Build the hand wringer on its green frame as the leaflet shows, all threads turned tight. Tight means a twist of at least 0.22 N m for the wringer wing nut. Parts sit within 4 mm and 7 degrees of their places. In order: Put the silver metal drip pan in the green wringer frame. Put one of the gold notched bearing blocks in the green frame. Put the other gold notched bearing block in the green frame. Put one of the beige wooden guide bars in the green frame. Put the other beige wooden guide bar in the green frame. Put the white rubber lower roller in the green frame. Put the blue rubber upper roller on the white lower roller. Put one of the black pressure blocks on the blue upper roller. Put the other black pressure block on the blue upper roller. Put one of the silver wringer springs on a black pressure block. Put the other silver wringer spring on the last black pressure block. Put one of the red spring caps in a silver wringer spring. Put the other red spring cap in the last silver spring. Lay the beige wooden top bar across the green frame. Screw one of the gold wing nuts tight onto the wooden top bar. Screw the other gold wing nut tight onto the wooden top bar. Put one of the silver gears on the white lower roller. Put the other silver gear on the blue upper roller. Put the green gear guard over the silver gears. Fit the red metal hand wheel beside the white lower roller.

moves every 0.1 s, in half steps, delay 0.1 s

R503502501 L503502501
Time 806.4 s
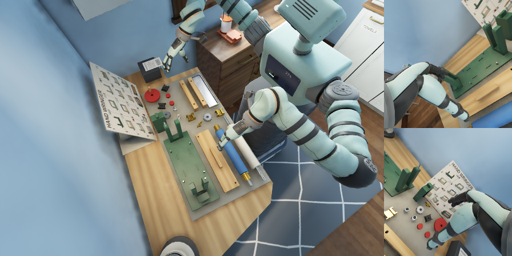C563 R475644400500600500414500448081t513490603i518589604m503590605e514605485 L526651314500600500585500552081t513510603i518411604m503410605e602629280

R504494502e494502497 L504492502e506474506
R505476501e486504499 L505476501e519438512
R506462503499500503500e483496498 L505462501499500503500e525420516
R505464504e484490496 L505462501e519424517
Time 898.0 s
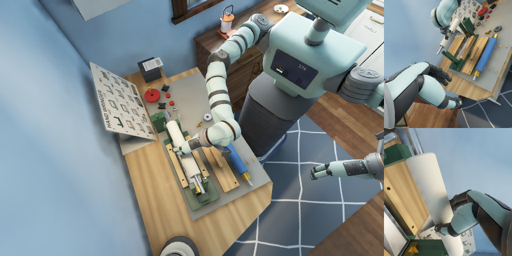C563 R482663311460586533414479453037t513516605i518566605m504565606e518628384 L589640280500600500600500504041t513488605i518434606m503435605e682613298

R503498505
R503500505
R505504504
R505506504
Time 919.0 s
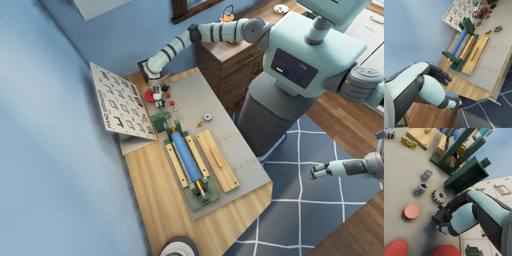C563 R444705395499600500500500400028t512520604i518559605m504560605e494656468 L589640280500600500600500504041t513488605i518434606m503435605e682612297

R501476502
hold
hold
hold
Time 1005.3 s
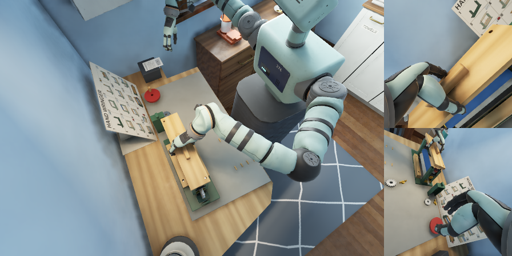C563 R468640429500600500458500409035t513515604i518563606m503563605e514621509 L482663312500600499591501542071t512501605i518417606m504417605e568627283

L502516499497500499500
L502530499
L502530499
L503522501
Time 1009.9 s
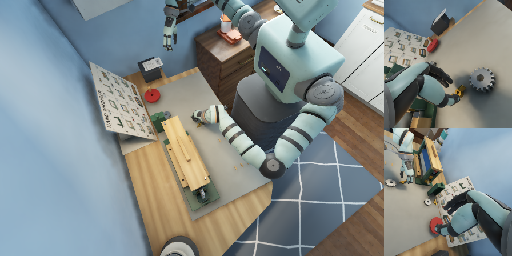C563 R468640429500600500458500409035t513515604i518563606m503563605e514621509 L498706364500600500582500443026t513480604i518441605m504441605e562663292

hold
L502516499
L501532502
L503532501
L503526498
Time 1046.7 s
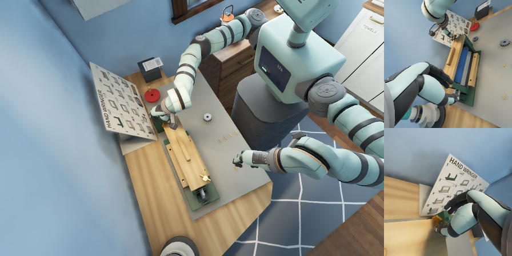C563 R458661340500600500404500529039t513514605i518566605m503565605e501628406 L534640288500600500597500474024t513479605i517443605m504443605e627616275

R481502495500482500500
R481500499498482501500
R481500504499482503500
R482500508500482500500t501504500
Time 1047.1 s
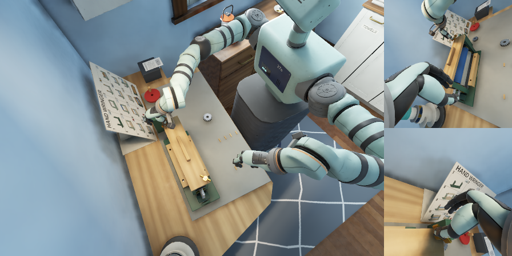C563 R453662338500600500401500516044t512509605i518566605m503565605e501629406 L534640288500600500597500474024t513479605i517443605m504443605e627616275

R483502514500482500500t501506500
R488502519498482501500
R494502522498482501500t499508499
R500502523500482500500t498508499
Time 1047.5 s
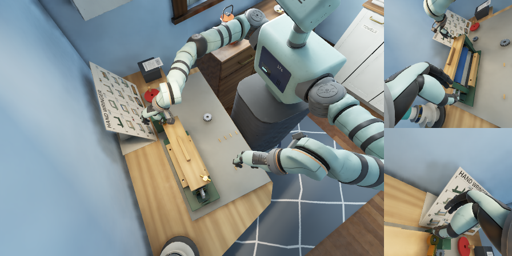C563 R450662340500600500400500502043t516510605i518566605m503565605e497630411 L534640288500600500597500474024t513479605i517443605m504443605e627616275

R506502522499482498500t496507499
R512500521500482500500t494506499
R515500519500482500500t491505500
R518502515500482500500t489502500
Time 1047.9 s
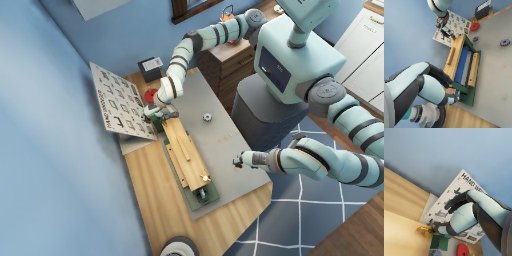C563 R452662342500600500401500488037t520516604i518566605m503565605e493631418 L534640288500600500597500474024t513479605i517443605m504443605e627616275

R520502511500480500500t487499500
R522502506500480500500t485496500
R522502499500482500500t483492500
R521500493502480499500t482488500
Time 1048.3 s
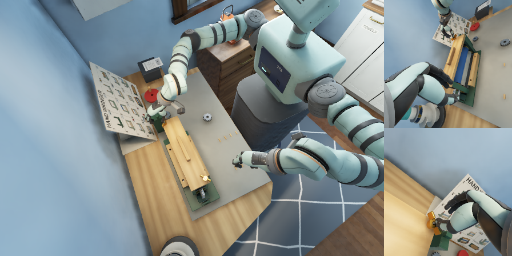C563 R456662342499600500403499475028t519526603i518566605m503565605e491632423 L534640288500600500597500474024t513479605i517443605m504443605e627616275

R516500488502480499500t484484500
R513500486500484500500t486480500
R510500485499486498500t490478500
R504498486t494477500
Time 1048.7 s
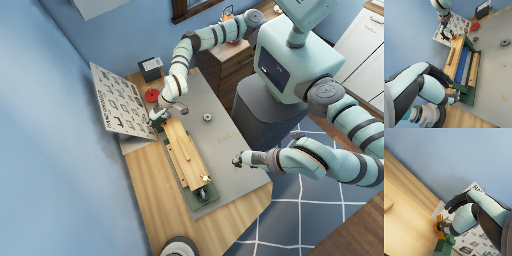C563 R457662338500600501407500462029t506524602i518566605m503565605e491633421 L534640288500600500597500474024t513479605i517443605m504443605e627616275

R496500489t498477500
R492500491498500501500t501479500
R486500496t505491501
R482504501t508507502
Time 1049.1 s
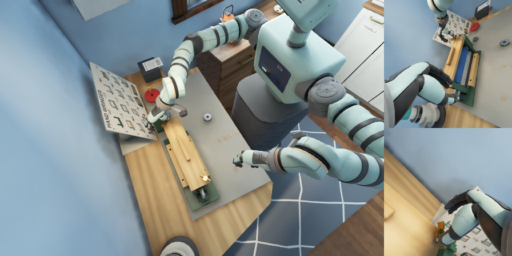C563 R456662335500600500408500460052t504501603i518566605m503565605e493633417 L535640288500600500597500474024t513479605i517443605m504443605e627616275

R481504506t508512502
R482502513t506512501
R485500518t503511500
R489502520t501514500
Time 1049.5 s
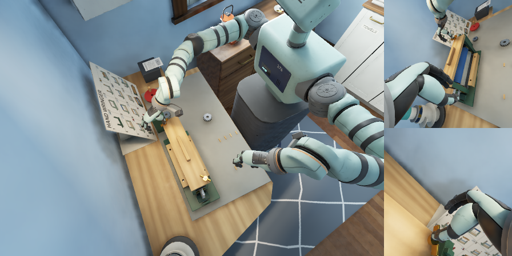C563 R452662336500600500408500460051t514503605i518566605m503565605e493633417 L535640288500600500597500474024t513479605i517443605m504443605e627616275

R491504524t499515499
R494502526t497516499
R501502525t496518498
R506502522t495517498
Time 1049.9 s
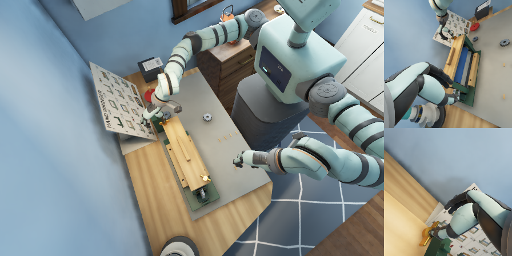C563 R451662340500600500408500460044t514509605i518566605m503565605e491634420 L534640288500600500597500474024t513479605i517443605m504443605e627616275

R516502516t499505500
R523500512t500495501
R526500506t501492501
R522500499
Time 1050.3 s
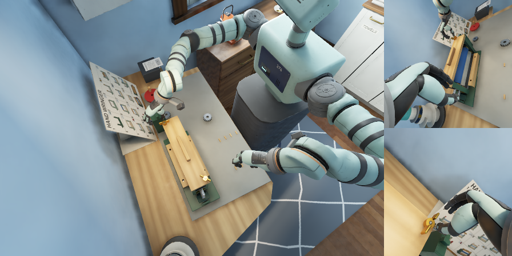C563 R454662342500600500408500460035t512518604i518566605m503565605e490635425 L534640288500600500597500474024t513479605i517443605m504443605e627616275

R518500495
R516502491
R511502487
R508502482
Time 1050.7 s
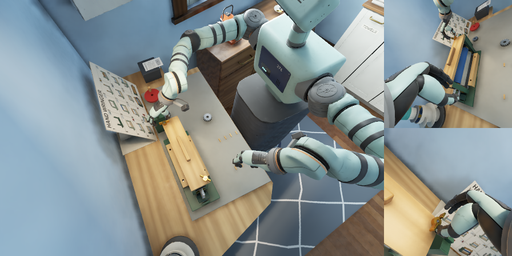C563 R458662341500600500408500460039t511514604i518566605m503565605e490634424 L534640288500600500597500474024t513479605i517443605m504443605e627616275

R505502481t503499501
R499502482t504499501
R491500484
R486502487t505502500
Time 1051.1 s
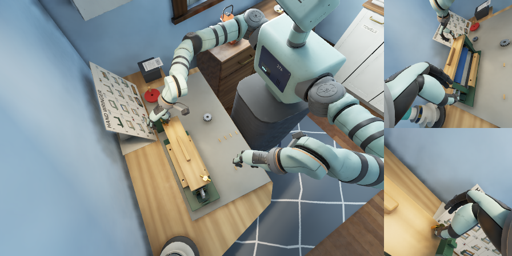C563 R458662336500600500408500460043t510510605i518566605m503565605e492634419 L534640288500600500597500474024t513479605i517443605m504443605e627616275

R481502495t505504500
R480502502t504506500
R481502506t503507500
R482502513t501508500
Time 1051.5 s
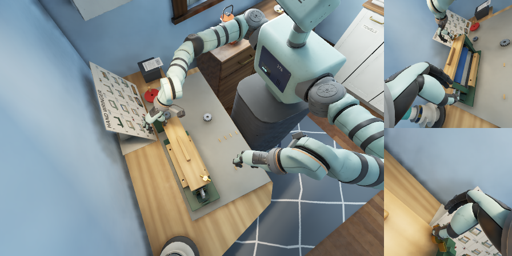C563 R454662335500600500408500460045t515508605i518566605m503565605e493634416 L534640288500600500597500474024t513479605i517443605m504443605e627616275

R486502515t499508499
R491502512t497508499
hold
Rt495505499
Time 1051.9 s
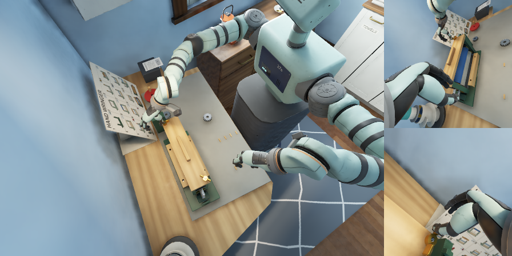C563 R451662336500600500408500460039t517514604i518566605m503565605e493634417 L534640288500600500597500474024t513479605i517443605m504443605e627616275

Rt495503500
Rt495502500
R500500509t495500500
R498500517t495499500
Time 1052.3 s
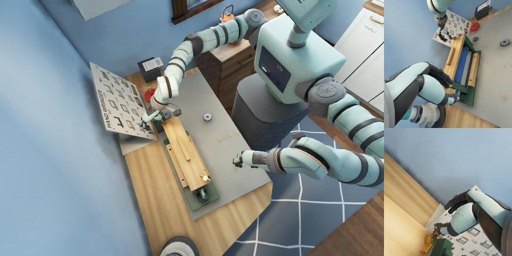C563 R451662336500600500408500460036t515517604i518566605m503565605e493634417 L534640288500600500597500474024t513479605i517443605m504443605e627616275

R500500523t495498500
R503500526
R509502525t495497500
R515502522t496495500
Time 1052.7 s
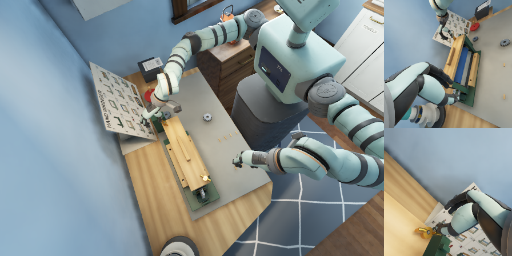C563 R451662340500600500408500461036t512518604i518566605m503565605e491634421 L534640288500600500597500474024t513479605i517443605m504443605e627616275

R518502515t497494500e495490512
R521502509t498493500
R523502503t499493500
R522500499t501493500
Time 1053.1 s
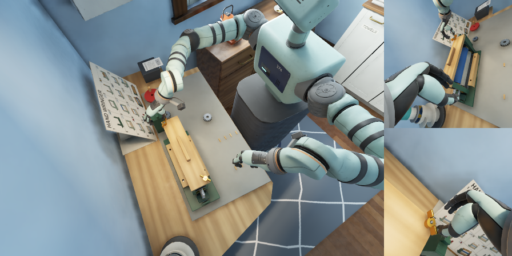C563 R455662342500600500408500460038t509516604i518566605m503565605e489634425 L534640288500600500597500474024t513479605i517443605m504443605e627616275

R519500494
R515502487t503495500
R512502484t504496501
R506502483t505497501
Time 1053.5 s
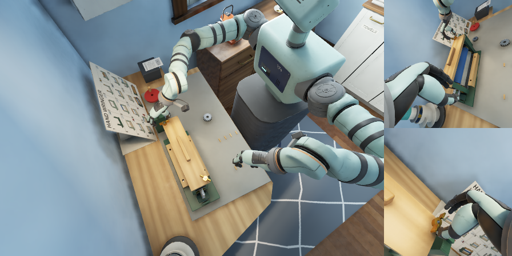C563 R458662340500600500408500460042t508511604i518566605m503565605e490634423 L534640288500600500597500474024t513479605i517443605m504443605e627616275

R501500481t506499501
R495500482t506501500
R489502488t506503500
R484502493t505504500
